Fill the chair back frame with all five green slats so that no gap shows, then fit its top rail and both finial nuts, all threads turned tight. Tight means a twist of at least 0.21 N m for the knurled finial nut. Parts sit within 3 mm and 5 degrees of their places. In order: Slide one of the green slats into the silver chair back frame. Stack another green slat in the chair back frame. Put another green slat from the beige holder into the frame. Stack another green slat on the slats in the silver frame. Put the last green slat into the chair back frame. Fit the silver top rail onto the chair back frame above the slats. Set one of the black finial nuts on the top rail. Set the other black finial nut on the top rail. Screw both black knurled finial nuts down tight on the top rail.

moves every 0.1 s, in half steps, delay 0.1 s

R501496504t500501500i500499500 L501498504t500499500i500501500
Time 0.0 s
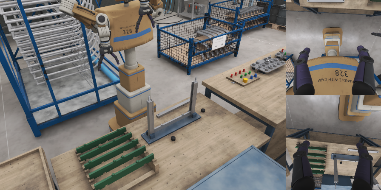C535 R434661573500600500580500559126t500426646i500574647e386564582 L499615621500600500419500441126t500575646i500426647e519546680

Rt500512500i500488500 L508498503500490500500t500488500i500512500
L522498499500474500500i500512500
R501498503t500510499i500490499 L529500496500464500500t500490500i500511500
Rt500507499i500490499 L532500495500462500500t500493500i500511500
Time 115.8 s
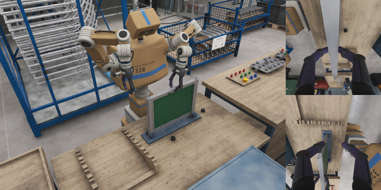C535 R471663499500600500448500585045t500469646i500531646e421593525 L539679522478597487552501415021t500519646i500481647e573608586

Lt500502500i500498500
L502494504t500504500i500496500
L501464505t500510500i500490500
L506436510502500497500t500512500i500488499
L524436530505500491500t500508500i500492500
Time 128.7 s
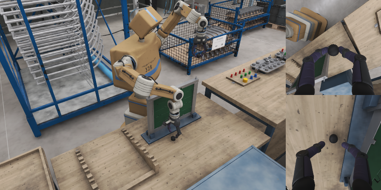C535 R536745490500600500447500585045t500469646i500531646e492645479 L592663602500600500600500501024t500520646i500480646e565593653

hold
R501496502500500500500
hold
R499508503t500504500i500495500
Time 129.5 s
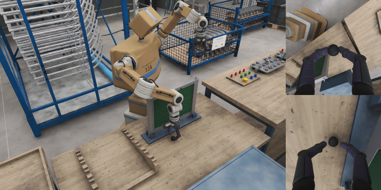C535 R537753490500600500447500585034t500474646i500525646e494650480 L592663602500600500600500501024t500520646i500480646e564592652

R499514503t500504500i500495500
Rt500504500i500495500
Rt500504500i500495500
Rt500502499i500496498
Rt500508497i500487495
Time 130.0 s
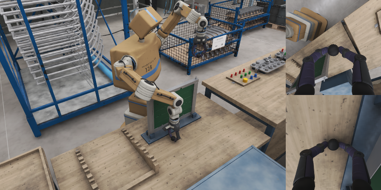C535 R537755490500600500447500585026t500478646i500521647e495651480 L592663602500600500600500501024t500520646i500480646e564592653

Rt500514494i500479491
Rt500516494i500478491
R498482501i500478491
R498458501
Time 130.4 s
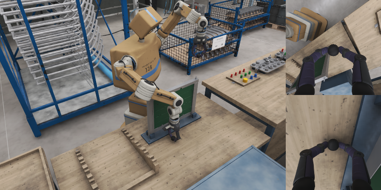C535 R537755490500600500447500585023t500479645i500519646e494651480 L592663602500600500600500501024t500520646i500480646e565592653

R499430503
R497408504497500499500
R497398504497500499500
R499392503497500499500e485434506
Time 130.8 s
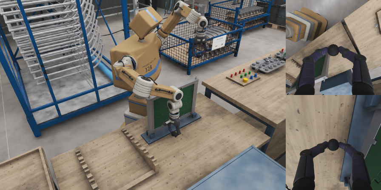C535 R537739490501600499447502585023t500479645i500519646e490640478 L592663602500600500600500501024t500520646i500480646e564592653

R499392503497500499500
R497392504496500500500
R497392504496500500500e486430519
R499392503497500499500e488426527
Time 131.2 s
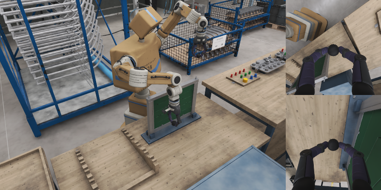C535 R536716490503600496447505585023t500480645i500519646e485626481 L592663602500600501600500501024t500520646i500480646e565592652

R500388504497500499500e486422533
R500392504496500500500e486424540
R500394504496496500500e489428545
R499400507497486499500e490438544
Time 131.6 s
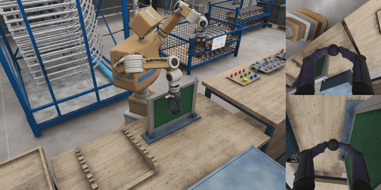C535 R537693490505600493447508584023t500480645i500519646e480610488 L592663602500600501600500501024t500520646i500480646e564593652

R505412518498476501500e497444548
R511426533499470503500e509450550
R515444544500466504500e518464545
R519460551502464503500
